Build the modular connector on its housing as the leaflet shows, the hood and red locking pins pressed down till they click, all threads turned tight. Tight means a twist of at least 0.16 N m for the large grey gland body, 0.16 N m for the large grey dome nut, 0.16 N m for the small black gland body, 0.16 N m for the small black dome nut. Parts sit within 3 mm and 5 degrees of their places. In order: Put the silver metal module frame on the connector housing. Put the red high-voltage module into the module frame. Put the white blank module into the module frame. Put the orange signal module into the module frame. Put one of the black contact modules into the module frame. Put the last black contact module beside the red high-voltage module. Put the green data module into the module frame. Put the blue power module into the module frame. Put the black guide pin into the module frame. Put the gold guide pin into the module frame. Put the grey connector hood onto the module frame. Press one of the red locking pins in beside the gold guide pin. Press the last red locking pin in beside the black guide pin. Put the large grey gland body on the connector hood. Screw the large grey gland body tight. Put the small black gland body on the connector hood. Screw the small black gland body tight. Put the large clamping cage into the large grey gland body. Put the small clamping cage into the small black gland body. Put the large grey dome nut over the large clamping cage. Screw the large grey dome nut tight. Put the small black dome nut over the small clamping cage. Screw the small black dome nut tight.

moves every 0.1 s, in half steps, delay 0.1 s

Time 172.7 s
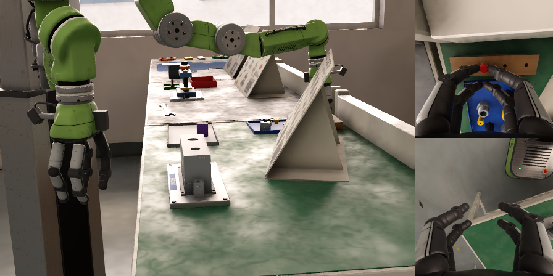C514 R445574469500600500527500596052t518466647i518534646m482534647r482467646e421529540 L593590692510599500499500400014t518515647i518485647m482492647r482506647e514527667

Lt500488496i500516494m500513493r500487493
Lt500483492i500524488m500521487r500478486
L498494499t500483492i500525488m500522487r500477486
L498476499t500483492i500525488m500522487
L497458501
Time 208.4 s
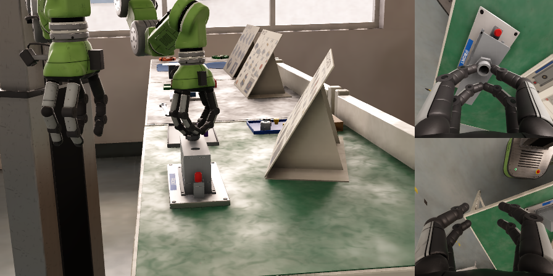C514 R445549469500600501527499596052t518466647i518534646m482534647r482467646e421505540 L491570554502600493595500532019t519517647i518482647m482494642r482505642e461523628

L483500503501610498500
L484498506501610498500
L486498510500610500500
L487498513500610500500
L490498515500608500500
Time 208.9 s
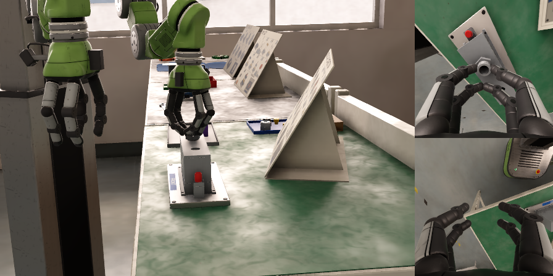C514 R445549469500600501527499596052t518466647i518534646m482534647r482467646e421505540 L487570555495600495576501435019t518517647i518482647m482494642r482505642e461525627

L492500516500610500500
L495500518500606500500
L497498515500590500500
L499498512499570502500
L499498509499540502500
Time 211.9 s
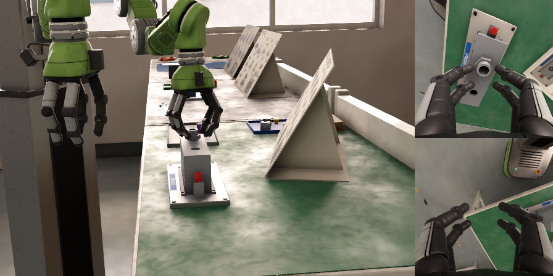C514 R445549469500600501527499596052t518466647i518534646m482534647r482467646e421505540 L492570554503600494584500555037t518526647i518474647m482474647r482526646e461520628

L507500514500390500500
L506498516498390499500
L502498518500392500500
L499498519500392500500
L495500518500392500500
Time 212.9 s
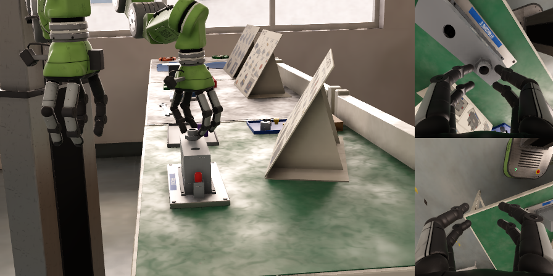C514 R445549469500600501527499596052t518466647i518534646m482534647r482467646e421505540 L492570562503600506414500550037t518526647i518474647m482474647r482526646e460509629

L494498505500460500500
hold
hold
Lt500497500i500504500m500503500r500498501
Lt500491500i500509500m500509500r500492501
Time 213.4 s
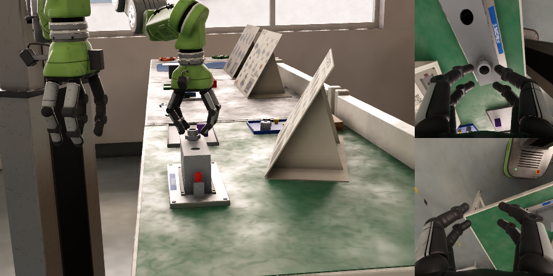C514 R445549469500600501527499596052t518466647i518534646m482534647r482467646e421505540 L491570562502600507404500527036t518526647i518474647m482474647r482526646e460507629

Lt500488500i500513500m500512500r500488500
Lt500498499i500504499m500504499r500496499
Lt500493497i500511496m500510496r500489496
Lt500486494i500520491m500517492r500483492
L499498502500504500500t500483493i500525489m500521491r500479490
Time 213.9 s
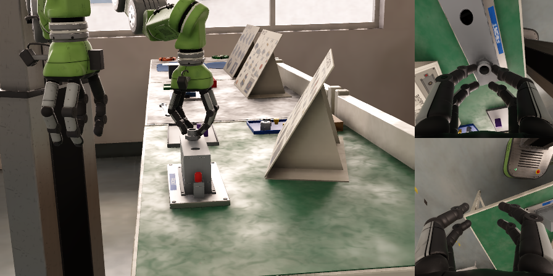C514 R445549469500600501527499596052t518466647i518534646m482534647r482467646e421505540 L491570562502600507404500527020t518518646i518482647m482487644r482513645e460507629

Re500498500 L502498501500526500500m500514494r500486493e500518500
L506498499500556500500t500482493i500526489m500511495r500488495
L508498496500582500500m500511495
L510498492498600499500i500526488
L508500491500608500500
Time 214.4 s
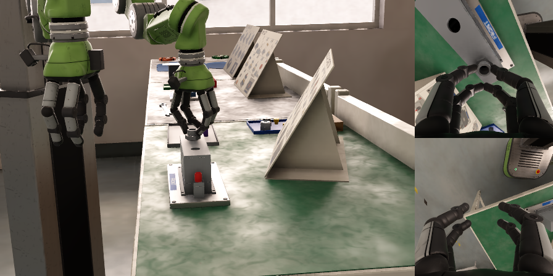C514 R445549469500600501527499596052t518466647i518534646m482534647r482467646e421505540 L492570561505600505427500568019t519517646i518482647m482494642r482506642e460512629

L505498489500610500500
L502498487500610500500
L499500487500610500500
L496498488500610500500
L493498488500610500500
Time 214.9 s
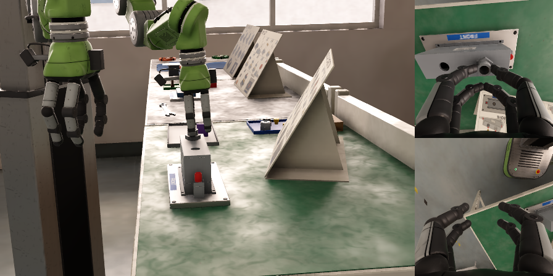C514 R445549469500600501527499596052t518466647i518534646m482534647r482467646e421505540 L494570557507600499521500598019t519517646i518482647m482494642r482505642e461517629

L491500489500610500500
L488498492500608500500
L486498495500610500500
L485500497500610500500
L483498500500610500500
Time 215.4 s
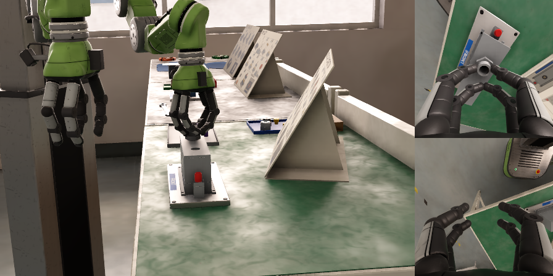C514 R445549469500600501527499596052t518466647i518534646m482534647r482467646e421505540 L491570554502600494595500532019t519517646i518482647m482494642r482505642e461521628

L483498503500610500500
L484498506500608500500
L486498510500608500500
Re500498500 L487498513500610500500e501518498
L490498515500610500500
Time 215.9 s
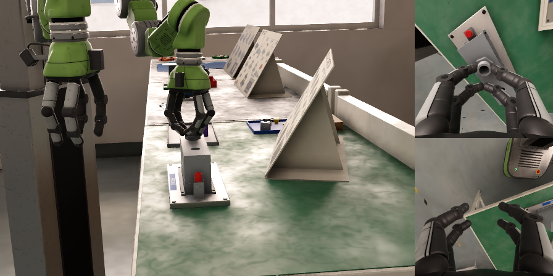C514 R445549469500600501527499596052t518466647i518534646m482534647r482467646e421505540 L487570555495600495576501436019t519517646i518482647m482494642r482505642e461524628

L492498516500610500500
L496498517500606500500
L497498515500590500500
L499498512500570500500
L500498507500540500500
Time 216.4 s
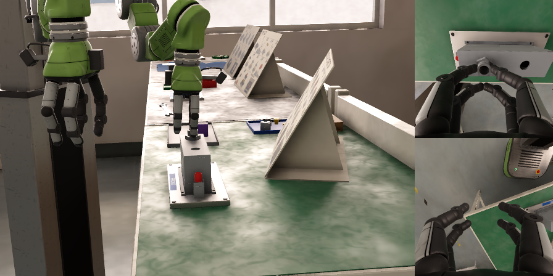C514 R445549469500600501527499596052t518466647i518534646m482534647r482467646e421505540 L485570558493600501494501400019t519517646i518482647m482494642r482505642e461526627

L499498504
hold
hold
L499500502497502501500t500491497i500514495m500506497r500494497
L499500502497504501500t500501500i500501500m500501500r500499500
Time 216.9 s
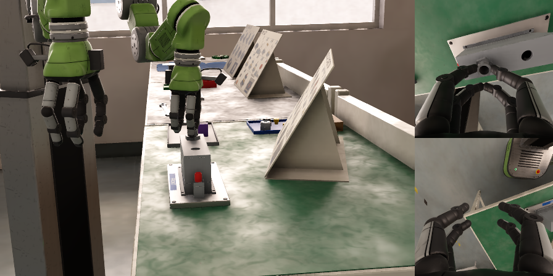C514 R445549469500600501527499596052t518466647i518534646m482534647r482467646e421505540 L485570559493600501482500402019t519517646i518482647m482494642r482506642e461526627

L498498503500502500500i500499500m500499500r500501500
L498498503500498500500t500502500i500499500m500499500r500501500
L499500502t500502500i500498500m500498500r500502500
L499500502500494500500t500502500i500498500m500497500r500502500
L498498499500472500500t500507500i500493499m500487502r500513502
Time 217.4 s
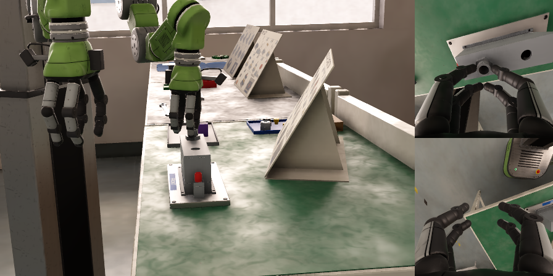C514 R445549469500600501527499596052t518466647i518534646m482534647r482467646e421505540 L485570559493600501483500401026t519521647i518479647m482491643r482508643e461526627

L499498494500446500500t500505500i500495499m500486503r500515503
L501500491500420500500m500488503r500513503
L502500489500400500500m500492502r500508502
L505498489500392500500
L507498490500392500500
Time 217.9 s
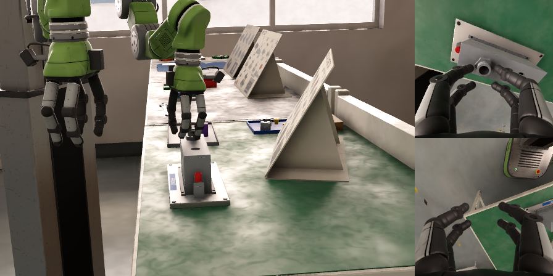C514 R445549469500600501527499596052t518466647i518534646m482534647r482467646e421505540 L486570555494600497556501417036t519526647i518474646m482475646r482524646e461524627

L509500494498392499500
L512500496498392499500r500501500
L514498497500394500500e500494500
L514498500500392500500m500499500e500496500
L513498502500392500500
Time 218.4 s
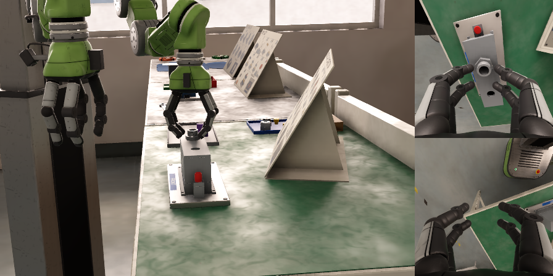C514 R445549469500600501527499596052t518466647i518534646m482534647r482467646e421505540 L490570554500600493600500505036t519526647i518474646m482475646r482526647e461522628

L513498506500394500500
L512498511500392500500
L511498512500392500500
L509500516500392500500
L506500516501392498500
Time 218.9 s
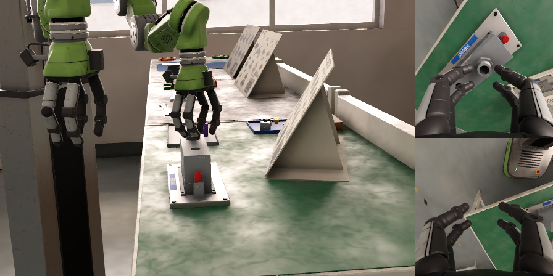C514 R445549469500600501527499596052t518466647i518534646m482534647r482467646e421505540 L493570556505600497549500587036t519526647i518474646m482474646r482526647e461517629

L503498517501392498500
L500498517498394499500
L498500518498394499500
L493498517500392500500e499486502
L490498515500392500500
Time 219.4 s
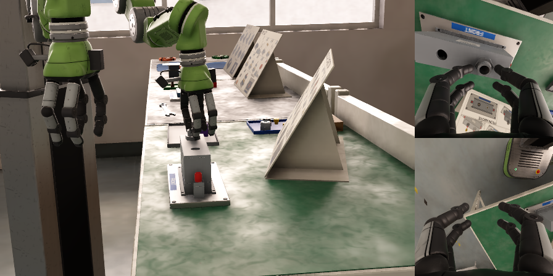C514 R445549469500600501527499596052t518466647i518534646m482534647r482467646e421505540 L493570560506600504451500587036t519526647i518474646m482474646r482526647e460513629

L488498514500392500500
L487500513500392500500e500490500
L486500510500394500500e500502500
L487498505500410500500e500504500
L491498503500432500500e500498500
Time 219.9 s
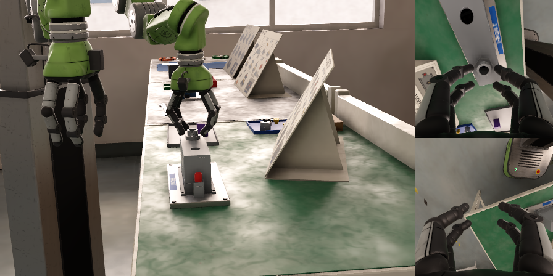C514 R445549469500600501527499596052t518466647i518534646m482534647r482467646e421505540 L490570562501600507401500510036t519526647i518474646m482474646r482526647e460511629

L493498503500462500500
L498498503500486500500
hold
hold
Lt500497500i500502500m500502500r500497500
Lt500491500i500508500m500508500r500492500
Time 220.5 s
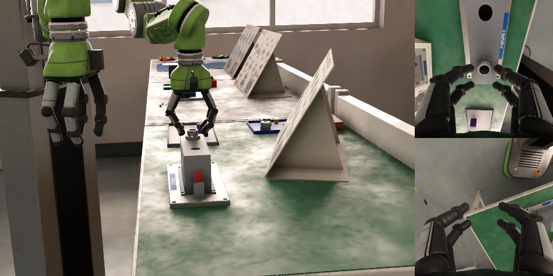C514 R445549469500600501527499596052t518466647i518534646m482534647r482467646e421505540 L489570562499600507400500493035t519526647i518474646m482474646r482526647e460510629

Lt500488500i500512500m500511500r500488500
Lt500495500i500511500m500511500r500490500
Lt500501499i500501500m500505500r500495500
L499500502t500497499i500503499m500501500
Lt500488496i500513495m500509496r500490495
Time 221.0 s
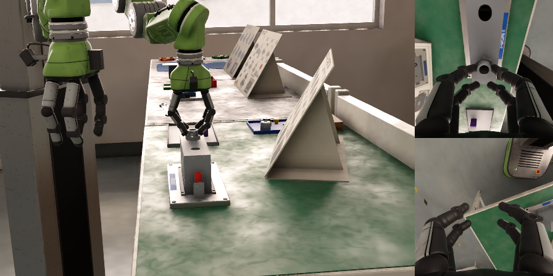C514 R445549469500600501527499596052t518466647i518534646m482534647r482467646e421505540 L489570562499600507400500493022t519520647i518481647m482485646r482514647e461510629

Lt500481493i500524490m500520491r500479490
L501500503498504499500t500477490i500531485m500525487r500474486
L503500502498528499500i500531484m500518490r500482490
L506498502500554500500i500531484m500518490
L511498498500580500500i500532484
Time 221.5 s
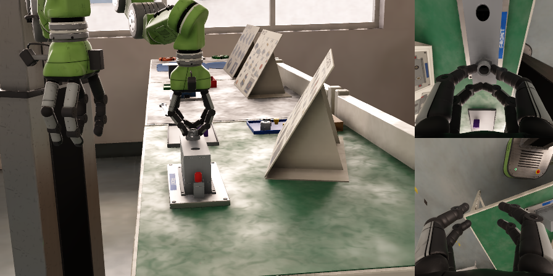C514 R445549469500600501527499596052t518466647i518534646m482534647r482467646e421505540 L490570562501600507400501507019t519517647i518482647m482494643r482504642e460511630

L512500496500598500500
L512500493500606500500
Re500498500 L511500491500608500500e502526497
L508500488500608500500e502524497
Re500502500 L505498486502608501500e503522495
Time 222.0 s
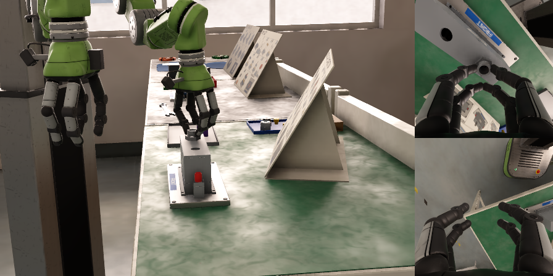C514 R445549469500600501527499596052t518466647i518534646m482534647r482467646e421505540 L493570560506600503446501584019t519517647i518482647m482494643r482504642e460517629

L502498487502608501500
L499500487500608500500
L495500487500610500500
L492500487500608500500
L490500490500608500500
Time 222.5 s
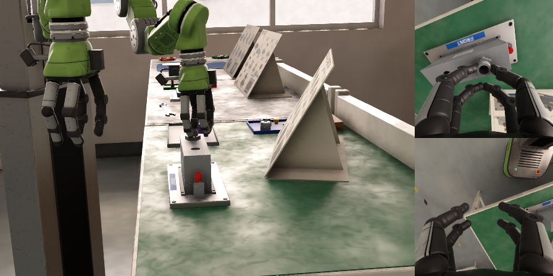C514 R445549469500600501527499596052t518466647i518534646m482534647r482467646e421505540 L493570556506600497544500590019t519517647i518482647m482494643r482504642e461522628

L487498491500608500500
L485500494501608498500
L484500499500608500500
L483498500500608500500
Re500498500 L483500503500604500500e502516494
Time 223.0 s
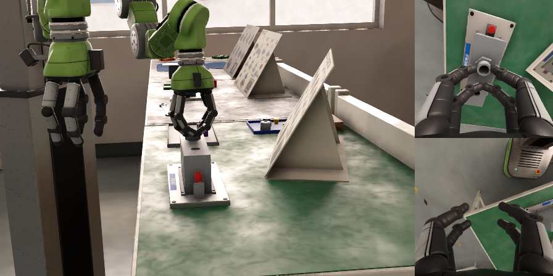C514 R445549469500600501527499596052t518466647i518534646m482534647r482467646e421505540 L490570554500600493600501510019t519517647i518482647m482494643r482504642e461525628

L487500505501590498500
L490498508500572500500
L493498507500558500500
L493498507498550499500
L494500508498546499500
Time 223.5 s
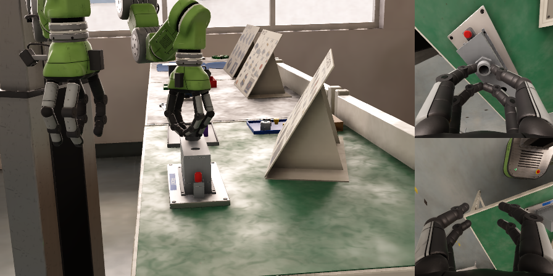C514 R445549469500600501527499596052t518466647i518534646m482534647r482467646e421505540 L487570554495600495581501441019t519517647i518482647m482494643r482504642e461527627

L494500508500546500500
L496500509501546498500
L496500509501546498500
L496500509500546500500
L496498509500546500500
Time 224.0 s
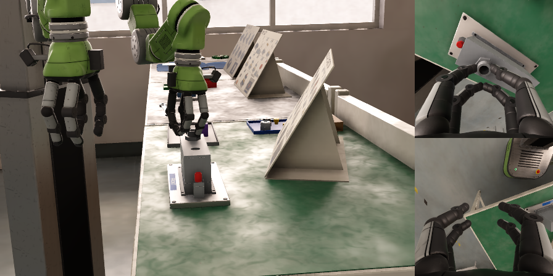C514 R445549469500600501527499596052t518466647i518534646m482534647r482467646e421505540 L485570556494600497549501413018t520517647i518482647m482494643r482504642e462528627

L496498509498548499500
L494498508497544501500
L494498505499526502500
L494500501500510500500t497479490i501530484
Li501530485
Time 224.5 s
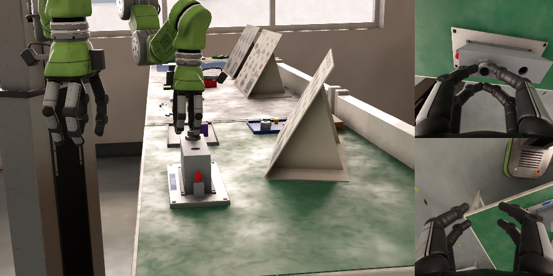C514 R445549469500600501527499596052t518466647i518534646m482534647r482467646e421505540 L486570557493600499518500402017t521516647i518483647m482494643r482504642e462528627

Lt497479491i502530485
Li502530484
Li502530484
Li502530484
Li502530485
L499498502500500500500i502530485m500517491r500484491
Li502530485
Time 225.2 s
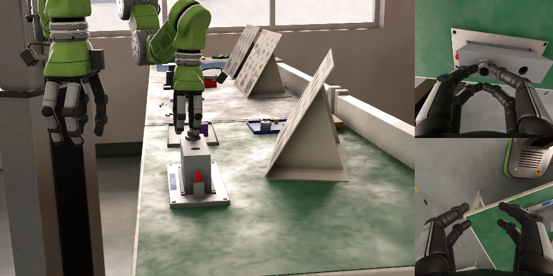C514 R445549469500600501527499596052t518466647i518534646m482534647r482467646e421505540 L486570557494600499518500402017t520516647i518483647m482494643r482504642e462528627

Li502530485
Li503530485
L499498502500500500500i503530484
Li503530484
Li503530485
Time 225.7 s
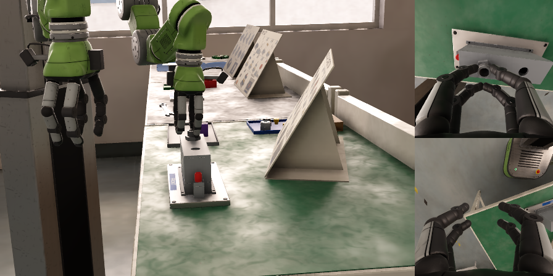C514 R445549469500600501527499596052t518466647i518534646m482534647r482467646e421505540 L486570557494600500518501402017t519516647i518483647m482494643r482504642e462528626

L498498503m500516491r500485491
L499498502500500500500t499480491i500530484
Lm500515491r500486491
hold
Lm500514491r500487491
Lm500513491
L496498502498502499500t499489496i500518493m500506496r500494496
L492500502497506501500t500499500i500502500m500497501r500503501
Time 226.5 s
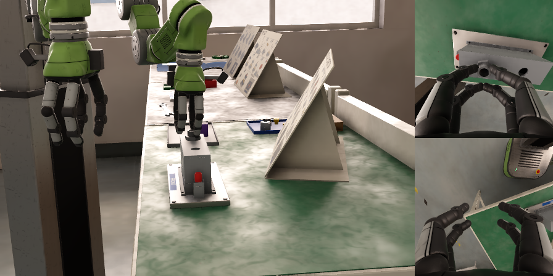C514 R445549469500600501527499596052t518466647i518534646m482534647r482467646e421505540 L486570557494600500518501402017t519516647i518483647m482494641r482505641e462528626

L490500500t500501500i500499500m500495501r500505501
Lt500501500i500499500m500495501r500506501
L493500503499498502500t499501499i500499499
Lt500502499i500498499m500497500
L499490502t499506499i500494499m500491502r500509502
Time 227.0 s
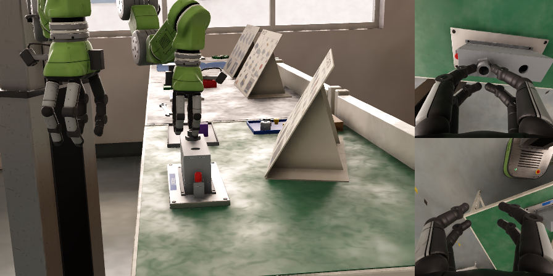C514 R445549469500600501527499596052t518466647i518534646m482534647r482467646e421505540 L485570557493600499517500401023t519519647i518480647m482488643r482511642e461528627

L501474503t499506500m500489503r500511503
L513466509t499503500i500497500m500491503r500511503
L538472519m500494502r500507502
L566482531
L590486545501496498500i500501500r500502501
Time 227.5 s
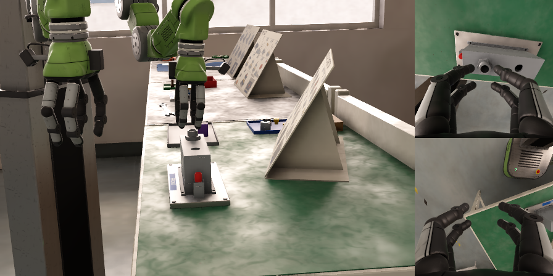C514 R445549469500600501527499596052t518466647i518534646m482534647r482467646e421505540 L491564560493600499517500401033t518525646i518475646m482477646r482523646e464525627

L601486554501492498500
L601486562501490498500
L599486568501484498500r500499500
L596486573499478497500
L590488578501472498500
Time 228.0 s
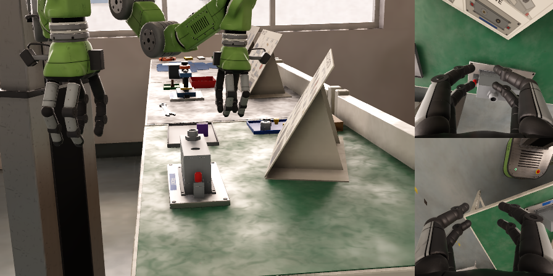C514 R445549469500600501527499596052t518466647i518534646m482534647r482467646e421505540 L517561575493600498527500404032t518525646i518476646m482476646r482524646e471522629

L585486582502466497500
L580486589502462497500
L573486596502458497500
L565486600502454497500
L557488604501452498500
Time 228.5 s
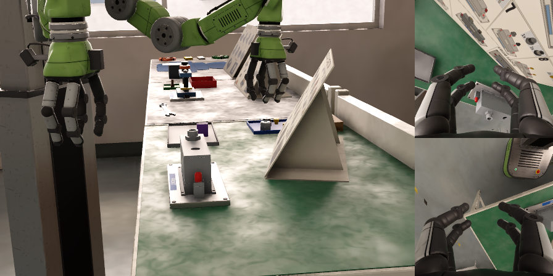C514 R445549469500600501527499596052t518466647i518534646m482534647r482467646e421505540 L539558599495600497558501419032t518525646i518476646m482476646r482524646e478519635

L548490610501452498500
L540492615501452498500
L534496617501452498500
L528502616501454498500
L522506617501458498500
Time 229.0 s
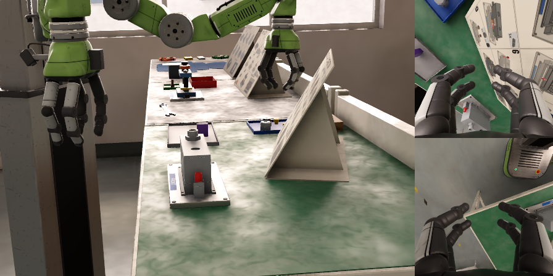C514 R445549469500600501527499596052t518466647i518534646m482534647r482467646e421505540 L551556630497600494588500452032t518525646i518476646m482476646r482524646e480518643

L519512617501462498500
L523522615501466498500
L527534610500470500500
L536548600500476500500
L549562584503480499500
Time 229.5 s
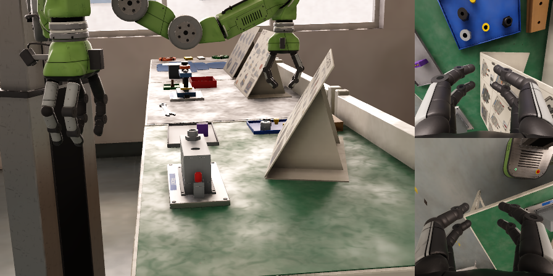C514 R445549469500600501527499596052t518466647i518534646m482534647r482467646e421505540 L557562660498600492599500483032t518524646i518476646m482476646r482524646e486521653

L561572563503482499500
L571578538502484497500
L568572517502488497500
L552552502502492497500
L532530495503494495500
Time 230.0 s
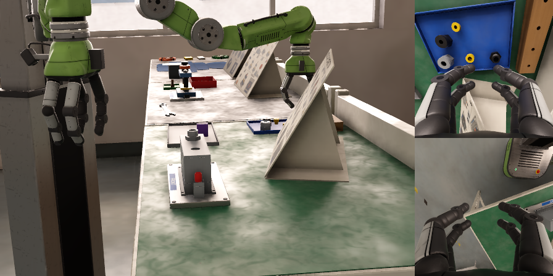C514 R445549469500600501527500596052t518466647i518534646m482534647r482467646e421505540 L574582673498600492600502497032t518524646i518476646m482476646r482524646e501521658

L516516494
L506508495
L502502497499500497500
hold
hold
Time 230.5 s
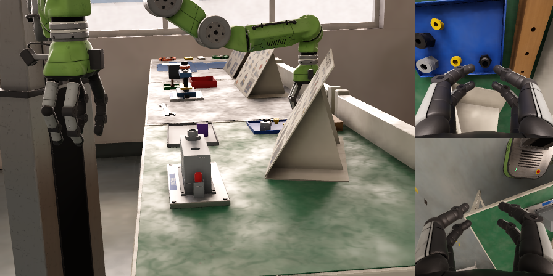C514 R445549469500600500527500596052t518466647i518534646m482534647r482467646e421505540 L578585672500600493600500499032t518524646i518476646m482476646r482524646e503521658

hold
Le506474499
hold
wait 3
L497498498
L498498496
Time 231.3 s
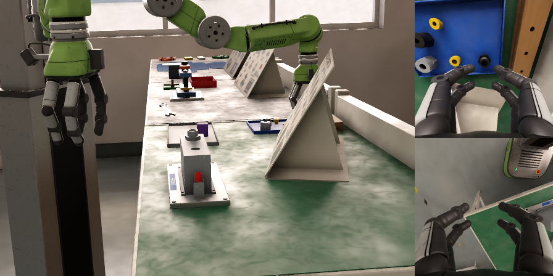C514 R445549469500600500527500596052t518466647i518534646m482534647r482467646e421505540 L578585672500600493600500499032t518524646i518476646m482476646r482524646e503521658

hold
hold
hold
L499514502
L499528502500498500500
L500530500
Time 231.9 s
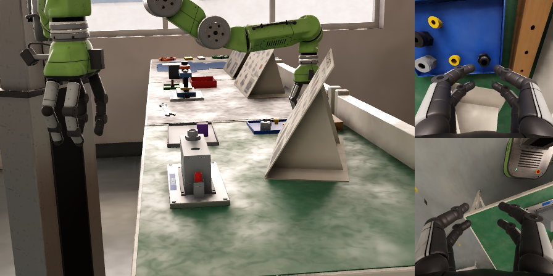C514 R445549469500600500527500596052t518466647i518534646m482534647r482467646e421505540 L578588672500600493600500499032t518524646i518476646m482476646r482524646e503521658

L499526502
L497514501
hold
L498498499
hold
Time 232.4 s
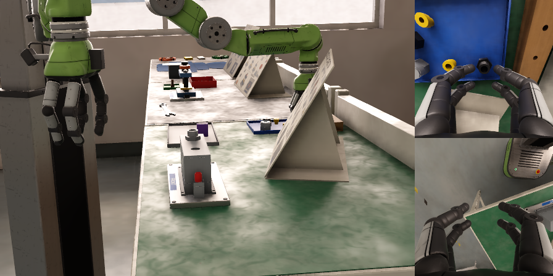C514 R445549469500600500527500596052t518466647i518534646m482534647r482467646e421505540 L578592672500600493600500500032t518524646i518476646m482476646r482524646e503521658

Lt500498500i500502500m500502500r500498500
Lt500495500i500504500m500504500r500496500
Li500504500m500504500r500496500
Lt500495500i500504500m500504500r500496500
Lt500495500i500504500m500504500r500496500
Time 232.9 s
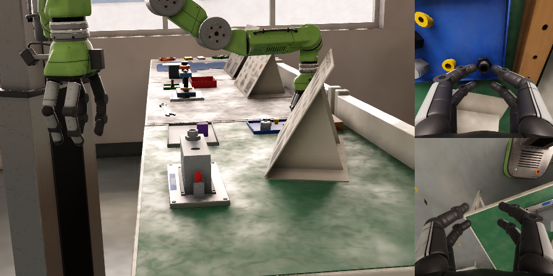C514 R445549469500600500527500596052t518466647i518534646m482534647r482467646e421505540 L578592672500600493600500500023t518519646i518480646m482480646r482520646e503521658

Lt500495500i500504500m500504500r500496500
Lt500495500i500504500m500504500r500496500
Lt501500500i500499500m500504500r500496500
Lt500501500m500504500r500496500
Lm500504501r500496501
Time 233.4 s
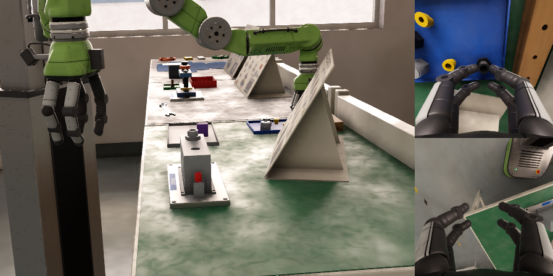C514 R445549469500600500527500596052t518466647i518534646m482534647r482467646e421505540 L578592672500600493600500500018t519516647i518482647m482485646r482514646e503521658

Lm500504500r500496500
Lt500495498i500507498m500505498r500495498
Lt500488495i500516494m500513493r500487493
Lt500499500i500501500m500501500r500499500
Lt500494498i500509497m500507498r500493498
